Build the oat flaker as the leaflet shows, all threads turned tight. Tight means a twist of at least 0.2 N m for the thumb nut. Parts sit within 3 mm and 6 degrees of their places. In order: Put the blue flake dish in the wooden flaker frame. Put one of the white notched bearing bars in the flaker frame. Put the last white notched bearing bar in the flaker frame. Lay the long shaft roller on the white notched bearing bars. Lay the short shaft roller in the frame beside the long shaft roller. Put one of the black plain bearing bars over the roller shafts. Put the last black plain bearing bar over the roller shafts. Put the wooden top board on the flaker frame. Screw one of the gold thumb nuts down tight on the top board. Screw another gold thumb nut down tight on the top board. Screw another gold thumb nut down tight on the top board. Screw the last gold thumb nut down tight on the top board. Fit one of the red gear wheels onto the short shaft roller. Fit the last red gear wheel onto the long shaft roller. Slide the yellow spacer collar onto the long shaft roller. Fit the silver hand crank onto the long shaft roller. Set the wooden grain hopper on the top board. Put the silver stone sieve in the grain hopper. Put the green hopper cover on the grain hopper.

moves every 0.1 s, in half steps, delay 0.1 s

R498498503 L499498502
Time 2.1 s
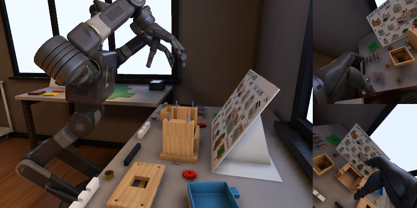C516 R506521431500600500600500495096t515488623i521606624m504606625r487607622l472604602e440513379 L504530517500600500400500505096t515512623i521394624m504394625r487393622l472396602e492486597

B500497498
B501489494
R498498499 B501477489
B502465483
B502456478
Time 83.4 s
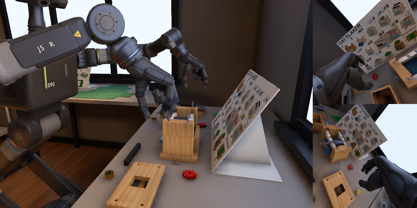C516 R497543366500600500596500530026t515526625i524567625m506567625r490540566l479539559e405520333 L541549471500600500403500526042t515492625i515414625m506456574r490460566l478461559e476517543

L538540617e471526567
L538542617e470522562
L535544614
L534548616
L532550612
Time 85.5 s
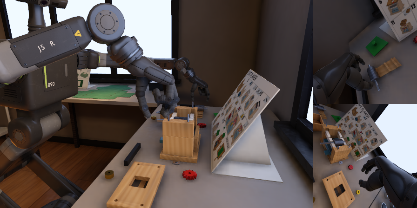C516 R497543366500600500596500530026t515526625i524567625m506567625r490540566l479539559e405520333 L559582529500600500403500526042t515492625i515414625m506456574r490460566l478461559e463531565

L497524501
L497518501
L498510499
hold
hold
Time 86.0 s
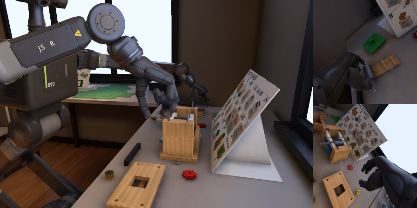C516 R497543366500600500595500530026t515526625i524567625m506567625r490540566l479539559e405520333 L559588529500600500403500526042t515492625i515414625m506456574r490460566l478461559e463533564

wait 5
L497498498t500496500i501505500
hold
Li500505500
Lt500496500i500505500
Li500505500
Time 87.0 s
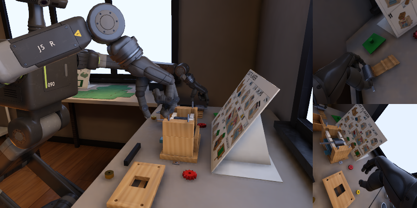C516 R497543366500600500596500530026t515526625i524567625m506567625r490540566l479539559e405520333 L559588529500600500403500526036t515489625i515419625m506456574r490460566l478461559e463533565

Lt500497500i500505500
Lt500496500i499500500
Lt500496500i500499500
Lt500496500
L499498502t500495500
hold
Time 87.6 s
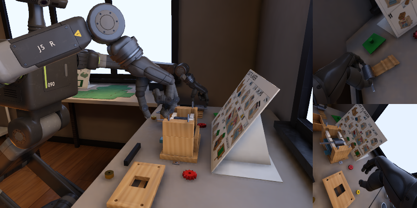C516 R497543366500600500595500530026t515526625i524567625m506567625r490540566l479539559e405520333 L559588529500600500403500526030t515484625i515420625m506456574r490460566l478461559e463533564

Lt500495499i500506499
Lt501486498i501516498m500500497r500500498l500500498
Lt502476494i503524495r500500497
L498492499t502474494i503525495m500500497l501500497
L497484501t502472493i503525494m500500497r500500497
L496468492i502526494m500500497r500500497l501499498
L492446480m500500497l501499498
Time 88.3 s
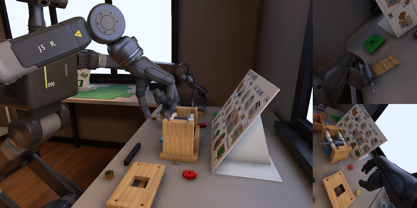C516 R498543367500600500595500530026t515526625i524567625m506567625r490540566l479539559e405520333 L559587529500600500403500526027t515482624i516423625m507456570r490460562l479460556e463532565

L484430457m500500497r500500497l500500498
L473420433m500500497l500500498e507470497
L468420412e514470487
L465422403m500500497r500499498l500499498e519472479
L463426402e522476472
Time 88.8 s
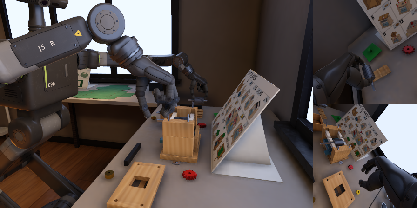C516 R497543367500600500596500530026t515526625i524567625m506567625r490540566l479539559e405520333 L554570514500600500403500526027t515482624i514423625m507456566r490460559l479460553e465525563

L462428401e524478465
L461428398m500499498r500499498l500499499e527476458
L460434397e530476450
L460438397e530474446
L457440393t501474493r499498499e530472438
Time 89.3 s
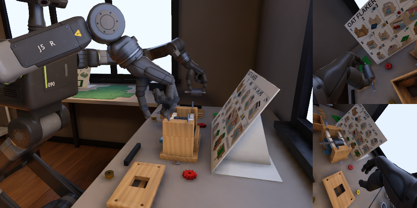C516 R497543366500600500596500530026t515526625i524567625m506567625r490540566l479539559e405520333 L545553487500600500403500525028t515482624i514423625m507455563r490459556l478458551e472519553

L456446392e531472431
L455450389e528472424
L455462389e524476419
L455468386e521478413
L455486389e516486414
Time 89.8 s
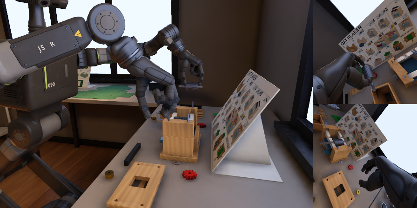C516 R497543366500600500595500530026t515526625i524567625m506567625r490540566l479539559e405520333 L534542458500600500403500526027t515482624i514423625m507455562r490457556l478458551e479512533

L456506392e513498411
L458530403e507510422
L462558418e505526433
L470574438e503536451
L478574461e500538468
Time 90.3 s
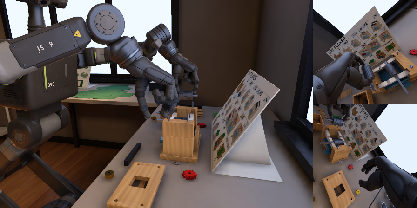C516 R497544366500600500596500530026t515526625i524567625m506567625r490540566l479539559e405520333 L524550433500600501403500526027t515482624i514423625m507455562r490457556l478458551e481516514

L488558482e500530483
L493534495e499520494
L496514499e499510497
hold
L499496502
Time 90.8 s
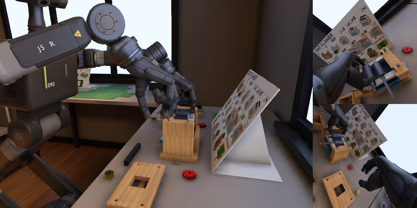C516 R497543366500600500595500530026t515526625i524567625m506567625r490540566l479539559e405520333 L522561428500600500403500526027t515482624i514423625m507455562r490457556l478458551e481521513

hold
hold
hold
hold
L499496504
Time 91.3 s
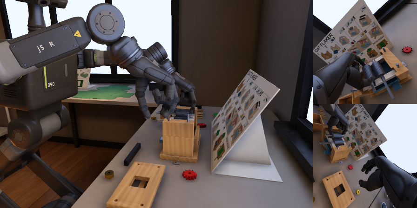C516 R497543366500600500596500530026t515526625i524567625m506567625r490540566l479539559e405520333 L522562428500600500403500526027t515482624i514423625m507455562r490457556l478458551e481521513

hold
L499494504
L499494504
hold
hold
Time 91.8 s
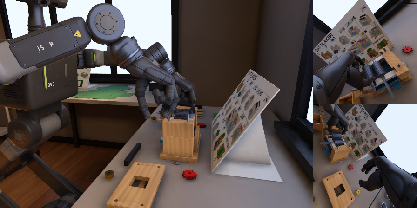C516 R497543366500600500596500530026t515526625i524567625m506567625r490540566l479539559e405520333 L522562429500600500403500526028t515482624i514423625m507455562r490457556l478458551e481521513

hold
L498500503498500499500
L495508504498500496500
L495512504
L496512502
L497510501
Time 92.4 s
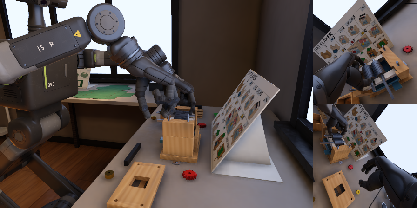C516 R497543366500600500595500530026t515526625i524567625m506567625r490540566l479539559e405520333 L522564429502600499403502526027t515482624i514423625m507455562r490457556l478458551e481523514

L497508501
hold
hold
hold
L498498503t501480496i503520496
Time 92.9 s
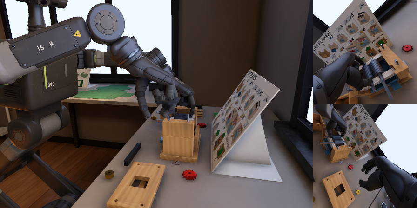C516 R497543366500600500595500530026t515526625i524567625m506567625r490540566l479539559e405520333 L521566429501600499403502526027t515482624i514423625m507455562r490457556l478458551e481524514

Lt500493499i501507499
Lt500501500i500499500
Lt500501500
Lt500502500i500499500
Lt500502500i500498500
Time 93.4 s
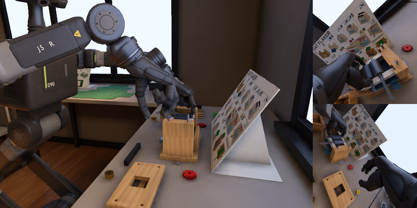C516 R497543366500600500596500530026t515526625i524567625m506567625r490540566l479539559e405520333 L521566429501600499403502526031t515484624i515420625m507455562r490457556l478458551e481524514

Lt500507500i500495500m500501502r500501501l500501501
Lt500509500i500493500m500501506r500501502l500500503
Li500496500r500502506l501502505
Lt500503500i501500500m500500506r500501504l500501503
L501496503t500499500m500500506r501503504l501502505
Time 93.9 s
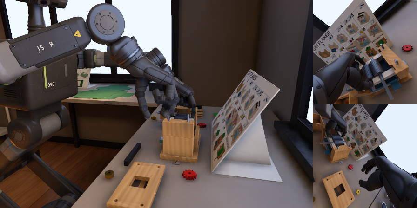C516 R497543366500600500596500530026t515526625i524567625m506567625r490540566l479539559e405520333 L521566429502600499403502526042t514492624i515415625m507456569r490459561l478460555e481524514

L499484502i500501500r500502503
L499468502m500500503r500501503l501501503
L498460503m500500502
L498464503r500499501l500500501
L498476503r500499501
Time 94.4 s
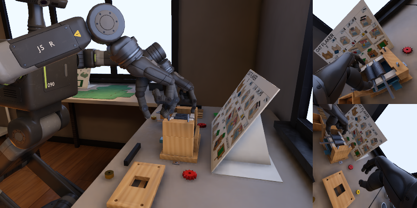C516 R497543366500600500595500530026t515526625i524567625m506567625r490540566l479539559e405520333 L521560429502600499403502526040t514491624i515415625m507456574r490461564l479461559e481521514

Lr500499501
L499498502t501500500r500499502
hold
Lr500500501
hold
hold
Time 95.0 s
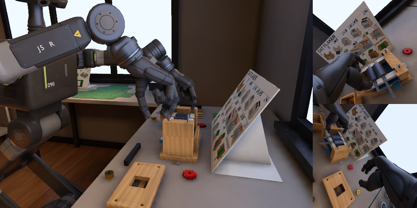C516 R497543366500600500595500530026t515526625i524567625m506567625r490540566l479539559e405520333 L521559429502600499403502526040t515491624i515415625m507456574r490460566l478461560e481520513

R495498504 L496498502 B501500500
R492498504 L492498504 B502500500
R489498505 L491498506 B504500500
R488496506 L487498508 B506500500
R484496509 L484498509e501494506 B508499500
R482498509 L480498508 B510499500
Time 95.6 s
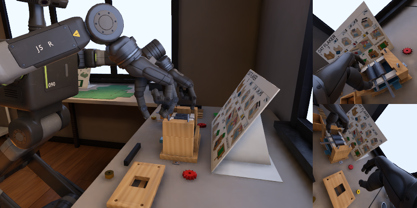C516 R497543366500600500596500530026t515526625i524567625m506567625r490540566l479539559e406520332 L521559429502600499403502526040t515491624i515415625m507456574r490460566l478461560e484520514

R477498508 L477496508 B511499500
R474496509 L474496509 B513500500
R472496512 L472498512 B514499500
R471498514 L472498512 B514499500
R469498513 L469498513 B515499500
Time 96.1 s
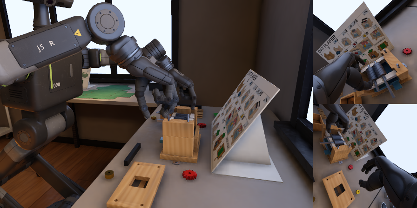C516 R497543366500600500596500530026t515526625i524567625m506567625r490540566l479539559e407520327 L521559429502600499403502526040t515491624i515415625m507456574r490460566l478461560e490520515

R465496512 L466496511 B516499500
R466496513 L466498513 B516499500
R466498513 L466500513 B516499500
R466498513 L466498513 B516499500
R466498513 L466498513e500494507 B517499500
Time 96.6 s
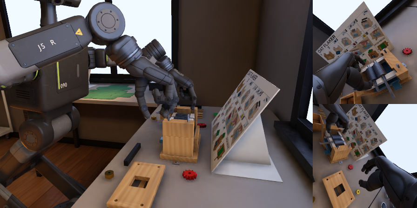C516 R497543366500600500596500530026t515526625i524567625m506567625r490540566l479539559e409520323 L521559429502600499403502526040t515491624i515415625m507456574r490460566l478461560e498521515

R468498512 L469498513 B516500500
R470498511e479492495 L471498514 B515500500
R471496514 L469498513 B514499500
R471496514 L470496511 B514499500
R474498509 L474498509 B512499500
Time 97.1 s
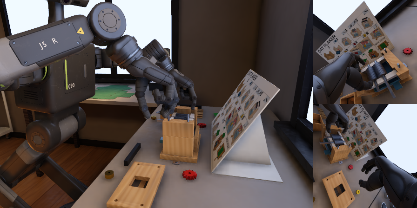C516 R497543366500600500596500530026t515526625i524567625m506567625r490540566l479539559e411519319 L521559429502600499403502526040t515491624i515415625m507456574r490460566l478461560e506520514

R477498508 L477498508 B511499500
R480496508 L480498508 B509499500
R483496507 L483498507 B508500500
R487498508 L487498508 B506500500
R490498508 L490498508 B505500500
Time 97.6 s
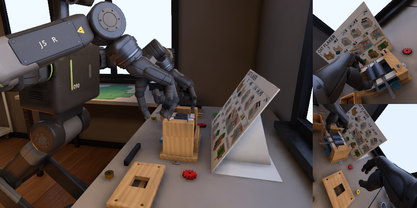C516 R497543366500600500596500530026t515526625i524567625m506567625r490540566l479539559e413519317 L521559429502600499403502526040t515491624i515415625m507456574r490460566l478461560e510521514

hold
hold
hold
hold
Lt500501500i501498500m500500501
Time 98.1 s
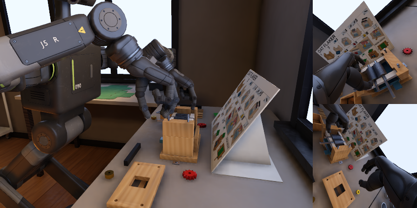C516 R497543366500600500596500530026t515526625i524567625m506567625r490540566l479539559e413519317 L521559429502600499403502526040t515491624i515415625m507456574r490460566l478461560e511521514

Lt500507501i503492501m499498515
Lt500514500i505488501m498486536
Lt500518499i506483499m499455547
Lt500515498i506489499m501442534
Li504492498m502458514
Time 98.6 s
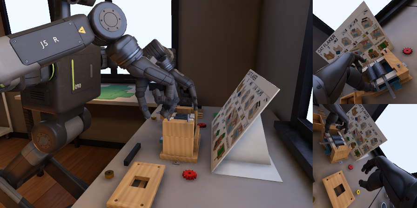C516 R497543366500600500596500530026t515526625i524567625m506567625r490540566l479539559e413519317 L521559429502600499403502526077t515507624i521399626m505430620r490460566l478461560e511521513

Lm501477501
Lm500491500
Lt500499500i500501500m500501500
L502488508t500494501i500506500m500510500
L507472517500498500500t500488501i500511500m500511500
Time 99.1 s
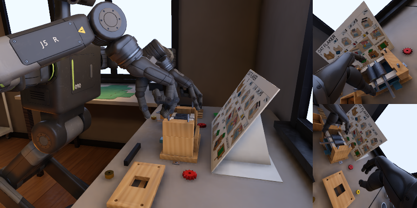C516 R497543366500600500596500530026t515526625i524567625m506567625r490540566l479539559e413519317 L521559429502600499403502526096t515511623i523398626m506398625r490460566l478461560e511520514

L517452539500488500500t500485501m500512500
L526438561500474500500t500487500i501509499m500512500
L531444585500462500500t500488500i501512500m500512500e490456549
L533462603500452500500t500487500i500513500m500512500e482436568
L534484616500448500500t500487500i500513500m500512500e475442578
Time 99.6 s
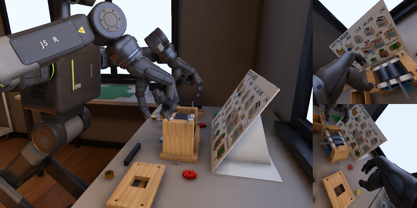C516 R497543366500600500595500530026t515526625i524567625m506567625r490540566l479539559e413519317 L527547443502600500400502505060t515492624i524415625m506417625r490460566l478461560e509511525

L531502621500450500500t500489500i500512500m500512500e470460582
L530518623499454502500t500490500i500511500m500505500e468486578
L528526621499458502500t500492500i500505500m500505500e467506577
L526532620502460501500t500498500i500503500
L525536619502460501500t500501500m500501500
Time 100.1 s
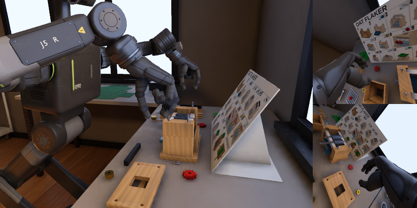C516 R497543366500600500596500530026t515526625i524567625m506567625r490540566l479539559e413519317 L535550474501600499407500464030t515476624i524431625m506430626r490460566l478461560e500508546

L523538618500462500500t500495499i499505500m500504499r500500499l501500499
L523540621500462500500t500498500i500501500m500501500r500500499l501500500
L523540618500462500500t500494499i500502499m500504499l500500499e456516557
L523542618500462500500t500501500i500498500m500499500r500500501l500500501
L521542617503462499500
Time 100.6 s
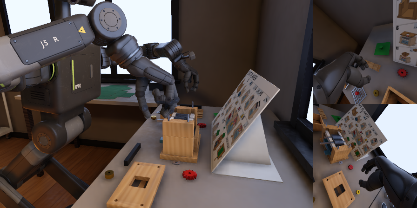C516 R497543366500600500596500530026t515526625i524567625m506567625r490540566l479539559e413519317 L542561505500600499425500434023t515473624i524434625m506434625r490460565l479461559e488514562

L520544616503462499500
L521546614500462500500
L521550614500460500500
L519552610500462500500
L515552601500468500500e479508517
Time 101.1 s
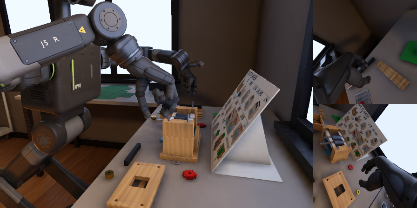C516 R497543366500600500596500530026t515526625i524567625m506567625r490540566l479539559e413519317 L547573535500600500452500412027t515474624i523432625m506432625r490460567l479461560e479519570

L513544580501478498500e485508511
L508530555501488498500
L502518528
hold
hold
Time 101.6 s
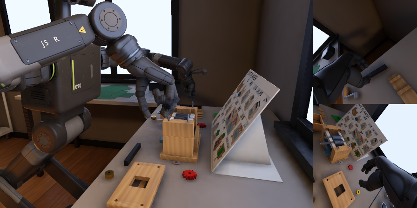C516 R497543367500600500596500530026t515526625i524567625m506567625r490540566l479539559e413519317 L550583550500600499464500407027t515474624i523432625m506432625r490460567l479461560e477521572

hold
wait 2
L499498497
L501498496
hold
hold
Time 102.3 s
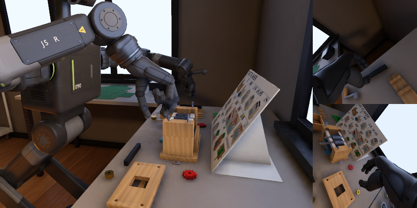C516 R497543366500600500596500530026t515526625i524567625m506567625r490540566l479539559e413519317 L550583550500600500464500407027t515474624i523432625m506432625r490460567l479461560e477521572

hold
L497510501
L497526501
L497540501502502501500
L497544501
L498536499
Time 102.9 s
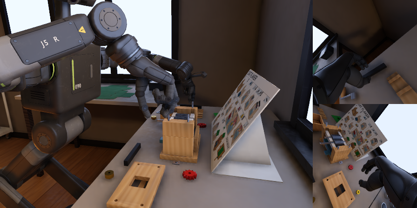C516 R497543366500600500596500530026t515526625i524567625m506567625r490540566l479539559e413519317 L550589550500600500463500407027t515474624i523432625m506432625r490460567l479461560e478523571

L498524499
L498510499
hold
hold
Lt500498500i500503500m500502500
L497498501t500496500i500505500m500505500
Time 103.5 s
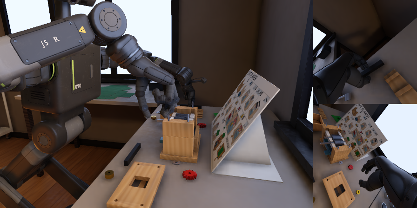C516 R497543366500600500596500530026t515526625i524567625m506567625r490540566l479539559e413519317 L550594550500600500463500407026t515474624i523433625m506432625r490460567l479461560e479524571

hold
Lt500497500i500505500m500505500
Lt500497500i500505500m500505500
Li500505500m500505500
Lt500497500i500505500m500505500
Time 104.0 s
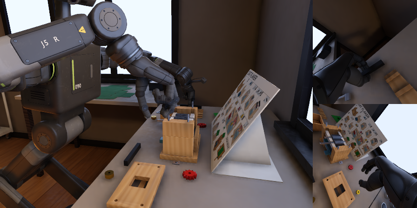C516 R497543366500600500596500530026t515526625i524567625m506567625r490540566l479539559e413519317 L550594550500600500463500407013t515469624i523440626m506440625r490460567l479461560e478524571

Lt500497500i500505500m500505500
Lt500501500m500502500
Lt500494499i500503499m500502499r500500499l500500499
Lt501487496i499505497m500504497r500500497l500500497
Lt502481494i498506497m500506496l501500497
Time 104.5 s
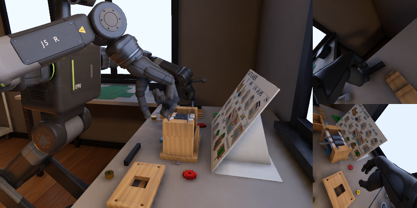C516 R497543366500600500596500530026t515526625i524567625m506567625r490540566l479539559e413519317 L550594550500600500463500407010t515469624i524444625m506443625r490460565l479461559e478524571

L500496500t502483494i498507497r500500497
L498488499i498509497m499508497r500500497l501499497
L498476496r500500497
L495460482r500500497
L491446464r500500497l500500498
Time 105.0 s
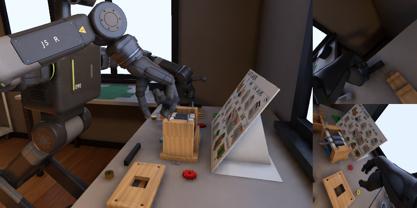C516 R497543367500600500596500530026t515526625i524567625m506567625r490540566l479539559e413519317 L549590549500600500464500407009t515467624i523443625m506443625r490460561l479460555e478523571

L486436437500504500500
L481430411499508497500r500499497l500500498
L478430395501516496500e534482472
L477430389502522494500e536478469
L475434388503528495500t501484495m500508496r499499499l500499499e538480463
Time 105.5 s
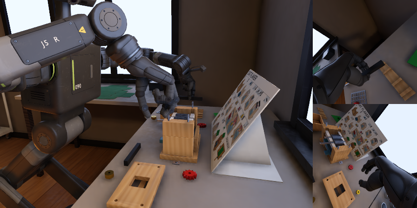C516 R497544366500600500596500530026t515526625i524567625m506567625r490540566l479539559e413520317 L545573526503600501454502411009t515467624i523443625m506443625r490459557l479460552e484519566

L477436389503532492500e540480457
L476440386503536492500e542480454
L476442384503536492500r500499499l500499499e545466446
L477440382501536491500e541440441
L476444384501538491500e535420432
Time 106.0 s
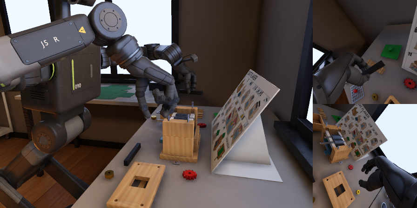C516 R498543366500600500596500530026t515526625i524567625m506567625r490540566l479539559e413519317 L540557496511599502430509429009t515467624i523443625m506443625r490458556l478458551e495510553

L473448384504540491500e530416428
L473452381502540490500e525428425
L473456381502542490500e523446421
L473462381504542491500
L474464380502544490500
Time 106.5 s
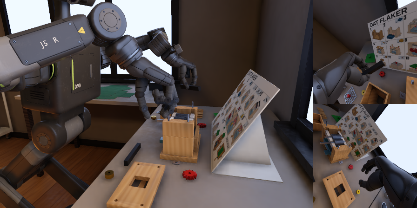C516 R497544366500600500596500530026t515526625i524567625m506567625r490540566l479539559e413519317 L534546465520598500410518459009t515467624i523443625m506443625r490458556l478458551e502494534

L470472377502548490500e516478424
L469484379504550488500e514484424
L473496381503554485500e512496430
L478522388502556487500e514514441
L486544405502552487500e519536452
